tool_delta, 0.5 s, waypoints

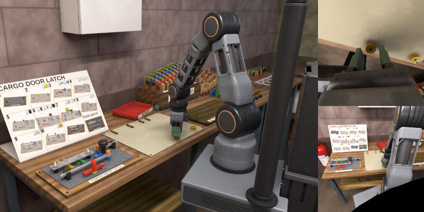R 95 524 1171, -1 100 0, 18 0 98, 40. Base. Camera 562, 1 33 94, 100 -3 0

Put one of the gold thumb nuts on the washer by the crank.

R500500522 B500500500
